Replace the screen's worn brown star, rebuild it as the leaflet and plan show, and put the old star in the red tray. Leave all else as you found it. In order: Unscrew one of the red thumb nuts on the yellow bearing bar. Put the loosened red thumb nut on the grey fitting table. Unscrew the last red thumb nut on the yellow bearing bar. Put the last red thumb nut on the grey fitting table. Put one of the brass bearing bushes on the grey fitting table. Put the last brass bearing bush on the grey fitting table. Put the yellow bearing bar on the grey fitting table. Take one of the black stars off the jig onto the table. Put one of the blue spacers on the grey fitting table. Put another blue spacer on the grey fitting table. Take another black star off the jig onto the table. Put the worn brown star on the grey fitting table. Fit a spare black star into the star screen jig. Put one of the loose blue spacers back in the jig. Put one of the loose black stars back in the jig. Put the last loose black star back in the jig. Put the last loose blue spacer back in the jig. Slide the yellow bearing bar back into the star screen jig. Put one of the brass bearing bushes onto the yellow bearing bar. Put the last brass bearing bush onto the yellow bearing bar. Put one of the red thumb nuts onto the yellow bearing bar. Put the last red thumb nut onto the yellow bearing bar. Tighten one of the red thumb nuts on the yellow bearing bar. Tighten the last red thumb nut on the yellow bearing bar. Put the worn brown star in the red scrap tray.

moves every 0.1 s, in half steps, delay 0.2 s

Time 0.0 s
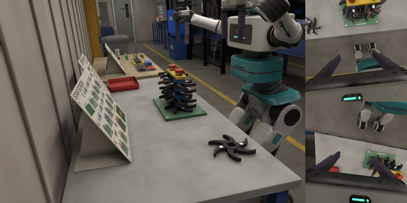C521 R539549611500600500524500403128e555515676 L589541537500600500476500597128e603507472

hold
R500494500 L500494500
R500480500e500482500 L500480500e500482500
R500464500e500464500 L500464500e500464500
R500454500e500454500 L500454500e500454500
R500452500e500454500 L500452500e499454501
R500456500e500456500 L500456500e500456500
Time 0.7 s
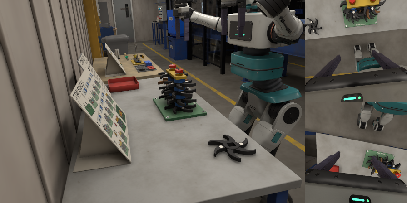C521 R539540611500600500524500403128e555508676 L589532537500600500476500597128e603501472

R500470500e500464503 L500470500e500464497
R500486500
R500498500 L500498500
hold
hold
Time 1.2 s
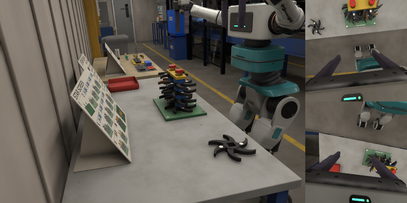C521 R540535611500600500524500403128e555501676 L589527537500600500476500597128e603494472

hold
B501500501
B505500511
B512500528
R497500497 B519501545
L498502496 B524501555
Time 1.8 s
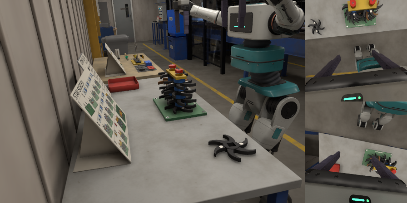C521 R537535606500600500528500404128e549501672 L589527535500600500472500596128e605494470

R498500496 B525501557
B522501551
R501500501 B516501538
B509500519
B508500504
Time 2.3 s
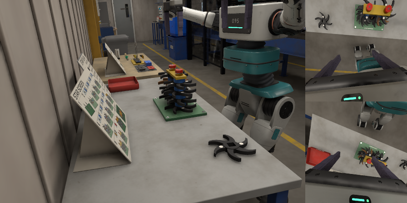C521 R524535582500600500545500410128e523501647 L588527521500600500455500589128e617494460

R500500506 L499498504 B518500499
B534500499
B546500500
B548500500
B542500500
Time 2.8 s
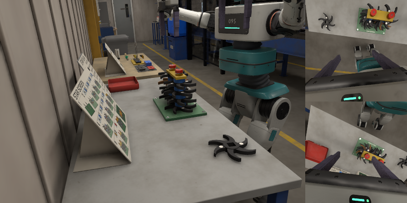C521 R514535575500600500546500411128e511501641 L580527516499600500454500589128e606494454

B529500500
B513500499
B503500490
R506496503 B502500473
R500498503 B506500456
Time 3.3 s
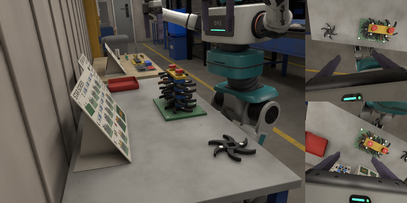C521 R499535567500600500546500411128e500501636 L564527508500600500454500589128e592494447

R496502502 B510500444
B511499439
R501500501 B511499441
B509500450
L500500500 B507500465
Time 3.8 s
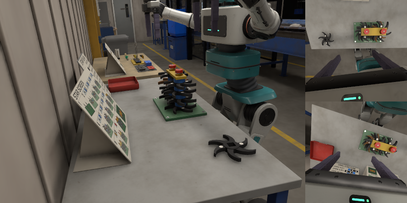C521 R497535587500600500528500404128e511501655 L550527516500600500471500596128e564494452

B503500484
R500500497 L501500499
hold
hold
hold
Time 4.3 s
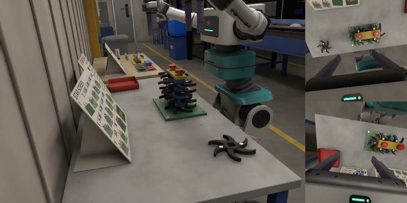C521 R497535596500600500520500402128e515501660 L544527520500600500480500598128e555494454

hold
hold
R509500514500532500460e525474523 L478504507500494500460e504488504
R517502529500566500460e551450542 L453512514500488500460e509474508
R523502537500580500460e561446546 L439534520500482500460e509472511
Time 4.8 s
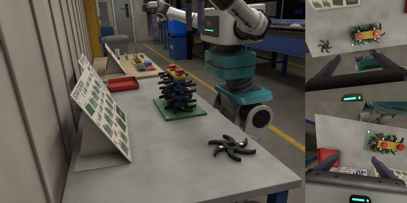C521 R497535596500600500517500402128e517499662 L543527520500600500479500598128e555493455

R522504536500584500500e552466541 L433560521500476500500e499486510
R520508531500586500460e537488536 L443582513500472503460e488510505
R519510530500586500460e530500532 L459592509500474503464e483528495
R519512530500584500500e527504530 L478592507501478501500e485534492
R517512529500584500500e526506528 L490580505501482501500
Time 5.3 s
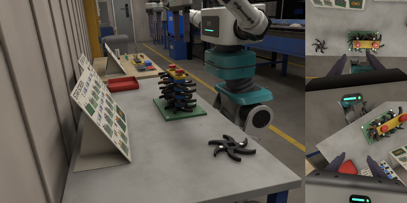C521 R504537606500600500437500423088e530491673 L527544525501600500457501590052e554492457

R517514526500586500500e524506527 L496558502500488503500
R516518525500586500500e524506524 L497538500500492503500
R514522523499586499500e523508523 L500518500
R514522520499586499500
R511524518500586500500 L500500500
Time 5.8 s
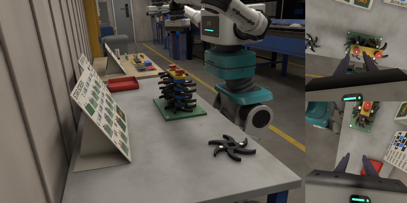C521 R508541612500600500401500484052e536493680 L526558526500600500448500585052e552497455

R509526516500584500500
R509530514500584500500e516508515
R508532512500586500500e518506513
R508532512500586500500
R505534510500586500500
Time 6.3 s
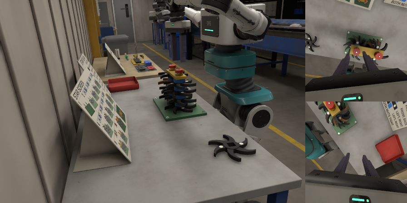C521 R511548617500600500421500561052e541496685 L526559526500600500448500585052e552497455

R505538507500586500500
R504540504500584500500
R502536504500572500500
R499530501500556500500
R500518500500532500500
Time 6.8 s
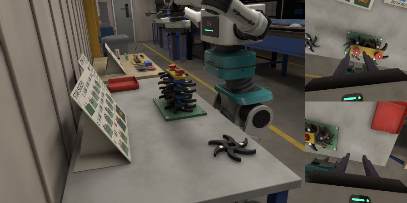C521 R512558619500600500488500599052e542500687 L526558526499600500448500585052e552497455

R500504500500512500500
hold
R500500500
L500504500
L499522501500494500500
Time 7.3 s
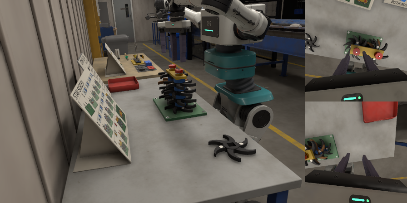C521 R512561619500600500509500600052e542501687 L526558526499600500448500585052e552497455

L497542503500490500500
L497548503500492500500
L499544501
L500536500
L500530500500500500460
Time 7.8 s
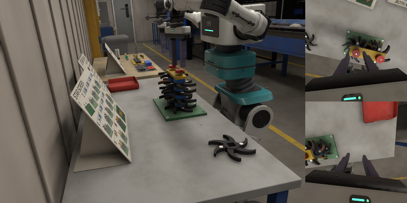C521 R512562619500600500509500600052e542501687 L525567526500600500444500583052e550501455

L500518500500500500460
L500506500500500500460
L500500500
L500500500500500500464
hold
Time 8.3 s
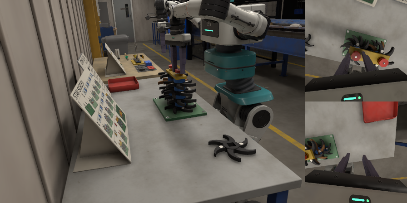C521 R512561619500600500509500600052e542501687 L525572526500600500444500583034e549504455

L500498500500492500500
L500498500500454500500
L500498500500414500500e507478501
L499498501500396500500
L499498501500394500500
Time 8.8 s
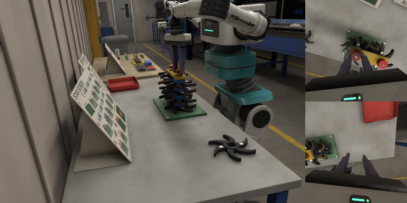C521 R512561619500600500509500600052e542501687 L525572526500600500426500567034e550502455

R500500500 L499498501500392500500
L499498501500392500500e509476502
L499498501500392500500
L499498501500392500500
L499498501500392500500e510474507
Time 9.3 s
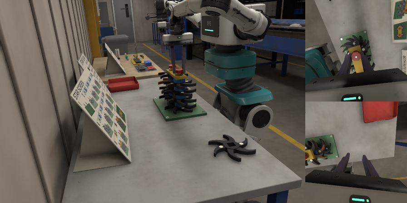C521 R512561619500600500509500600052e542501687 L525572526500600500404500473034e552496456

L497498500500394500500
L497498500500394500500
L497498500500392500500
L497498500500392500500e511470512
L497498500500392500500
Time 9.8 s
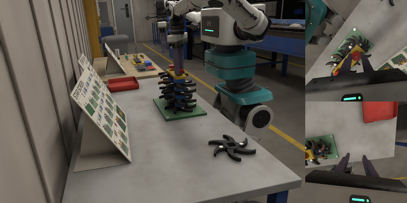C521 R512561619500600500509500600052e542501687 L526572526500600500471500404034e554490458

L497498500500392500500
L497498500500392500500
L497498500500392500500e511468518
L497498500500394500500
L497498500500394500500
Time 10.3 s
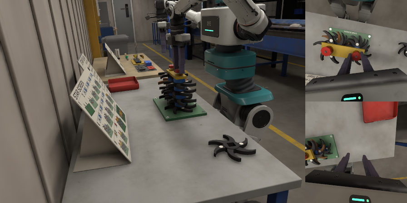C521 R512561619500600500509500600052e542501687 L526572526500600500574500433034e557482462

L497498500500400500514
L499498499500436500513
hold
hold
L500500500500508500500
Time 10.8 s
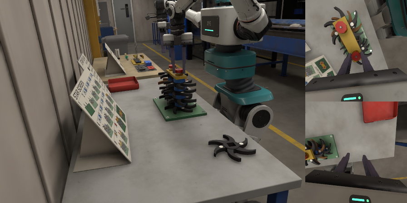C521 R512561619500600500509500600052e542501687 L525572526500600500600500494048e559477465

L500500500500548500500e494510495
L500500500500590500500
L500502500500608500500
L500502500500610500500
L500500500500612500500
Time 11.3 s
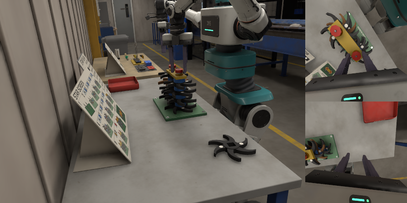C521 R512561619500600500509500600052e542501687 L525572526500600500582500442047e557481462

L500500500500612500500e491526489
L500500500499612501500
L500500500499612501500
L500500500500612500500
L500500500501612499500e491524489
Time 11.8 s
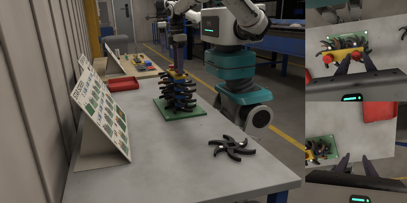C521 R512561619500600500509500600052e542501687 L525572526500600500500500400047e554489459

L500500500500612500500
L500500500500612500500
L500502500500612500500
L500502500500610500500e494520495
L500500500500610500500
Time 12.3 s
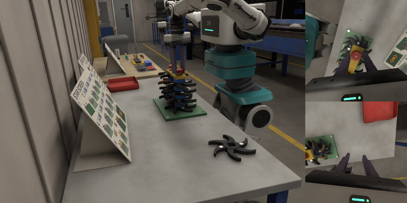C521 R512561619500600500509500600052e542501687 L525572526500600500413500451047e551496456

L500498500500612500500
L500500500500612500500e494518497
L500502500500612500500
L500500500500612500500
L501500499500612500500e496520496
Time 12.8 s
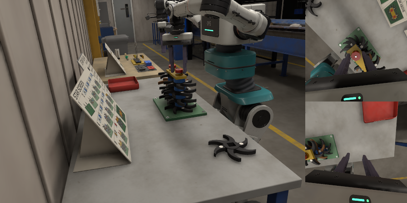C521 R512561619500600500509500600052e542501687 L525572526500600500414500551047e550502455

L500500500500612500500
L500500500500612500500
L500502500500612500500e496514499
L500500500499612501500
L500500500499612501500
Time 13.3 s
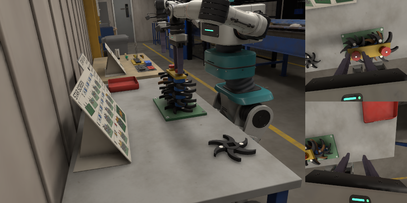C521 R512561619500600500509500600052e542501687 L525572526500600501503499600047e548507454

L500500500500604500460
L500500500500564500460
L500500500500522500460
L500500500500504500461
hold
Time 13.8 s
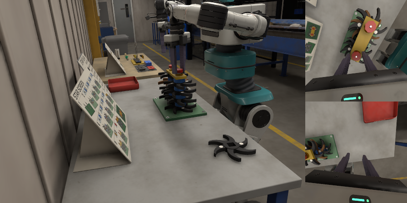C521 R512561619500600500509500600052e542501687 L525572526500600501575500567035e547511454

hold
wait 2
L499500499499452499500e502484504
L499500499499404499500
L499500499500388500500
L499500499500388500500
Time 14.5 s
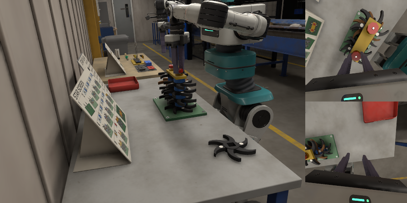C521 R512561619500600500509500600052e542501687 L525572526500600501538500592034e548509454

L500500500499388499500e504474504
L500500500499388499500
L500500500499388499500
L500500500499388499500
L500500500499388499500e506478503
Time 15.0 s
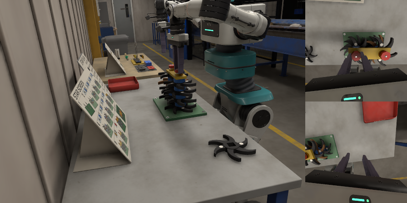C521 R512561619500600500509500600052e542501687 L525572526500600500439499579034e549504454

L500500500500388500500
L499500501500388500500
L499500501501388499500e506476508
L499500501501388499500
L499500501501388499500
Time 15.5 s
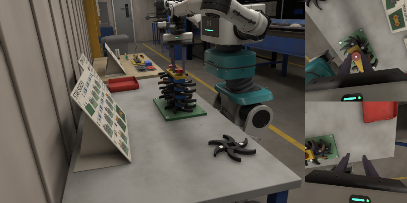C521 R512561619500600500509500600052e542501687 L525572526499600500401499485034e551498456

L499500501501388499500
L499500501501388499500e509474508
L497500500501388499500
L497500500501388499500
L497500500501386501500
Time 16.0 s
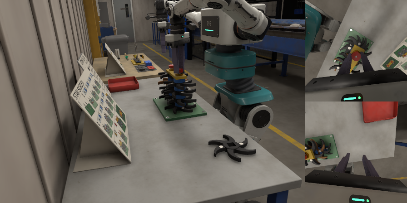C521 R512561619500600500509500600052e542501687 L526572526500600499464500407034e553491458

L497500500501386501500e512470511
L497500500501388501500
L497500500501388501500
L497500500500388500500
L497500500500388500500e515466519
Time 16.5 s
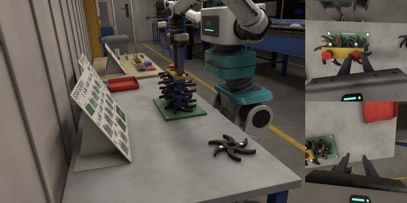C521 R512561619500600500509500600052e542501687 L526572526500600500556500417034e556484460

L497500500500388500500
L497500500500396500514
L497500500500436500513
L499500499499478501500
hold
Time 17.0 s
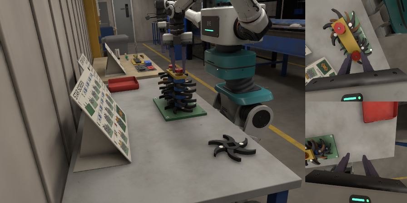C521 R512561619500600500509500600052e542501687 L525572526500600500600500493034e559477465

L499500499500500500500
L500500500
L500500500500508500500
L501500501500548500500
L500500500500590500500
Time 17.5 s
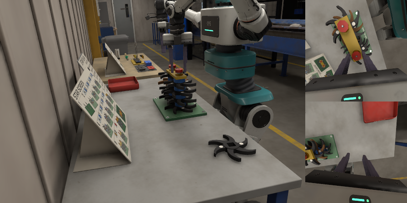C521 R512561619500600500509500600052e542501687 L525572526500600500600500492047e559477465

L500500500500608500500
L500500500500610500500e488528484
L500500500500612500500
L500500500500612500500
L500500500500612500500e489526488
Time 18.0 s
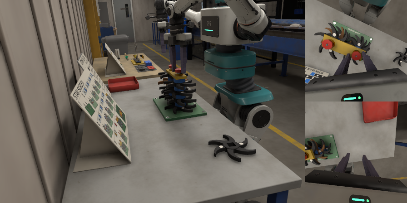C521 R512561619500600500509500600052e542501687 L525572526500600500551500414047e556485460

L500500500500612500500
L500500500500612500500
L500502500500612500500e492524491
L500502500501612501500
L500500500500612500500
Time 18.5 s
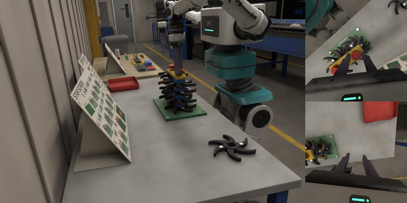C521 R512561619500600500509500600052e542501687 L525572526500600500441500419047e553492457

L500500500500612500500
L500500500500610500500e493518496
L500500500500610500500
L500500500500612500500
L500500500500612500500e494520497
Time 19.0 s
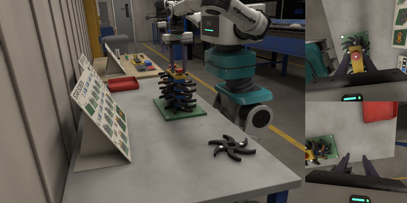C521 R512561619500600500509500600052e542501687 L525572526500600500400500501047e551498456

L500500500500612500500
L500500500500612500500
L500500500500612500500e493520499
L500502500500612500500
L500502500500612500500e494516500
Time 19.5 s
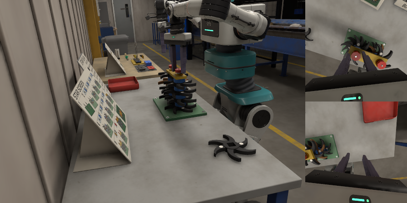C521 R512561619500600500509500600052e542501687 L525571526500600500452500588047e549504454

L500500500499612501500
L500500500499612501500
L500500500500612500500e495514503
L500500500499604499460
L500500500500564500460
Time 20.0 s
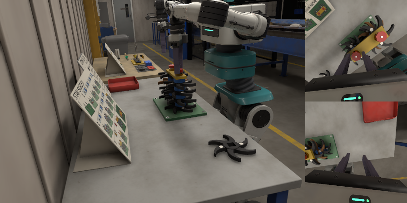C521 R512561619500600500509500600052e542501687 L525572526500600500553500585047e548509454

L500500500500522500460
hold
hold
L499500499500500500465
hold
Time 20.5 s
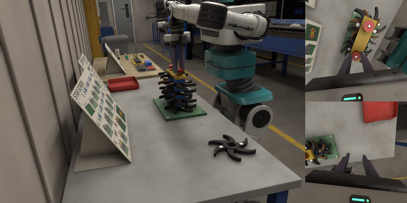C521 R512561619500600500509500600052e542501687 L525572526500600500575500566034e547510454

hold
L499500499500452500500
L499500499499406501500
L499500499500388500500e507476501
L499500499500386500500
L500500500500388500500
L500500500500388500500
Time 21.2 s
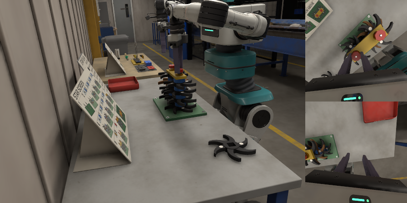C521 R512561619500600500509500600052e542501687 L525572526500600500518500598034e549507454

L500500500500388500500e504480504
L500500500499388499500
L500500500499388499500e506474505
L500500500500388500500
L499500501500388500500
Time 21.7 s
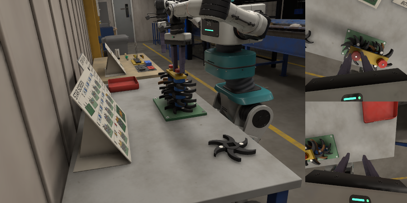C521 R512561619500600500509500600052e542501687 L525572526500600500417500555034e550501455

L499500501500388500500
L499500501500388500500e506474508
L499500501501388499500
L499500501501388499500
L499500501501388499500e507476507
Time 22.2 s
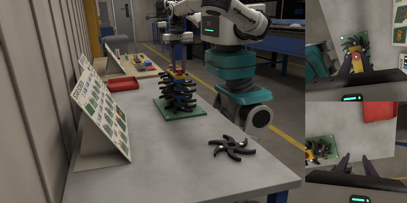C521 R512561619500600500509500600052e542501687 L525571526500600500407500464034e552496456

L497500500501388499500
L496500502500388500500
L497500500500388500500e510474509
L497500500501388501500
L497500500500388500500
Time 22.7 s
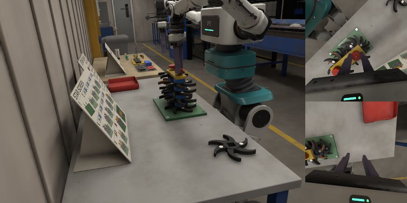C521 R512561619500600500509500600052e542501687 L526571526500600500485500401034e554489459

L497500500500388500500e512468513
L497500500500388500500
L497500500500388500500
L497500500500388500500
L497500500500396500514
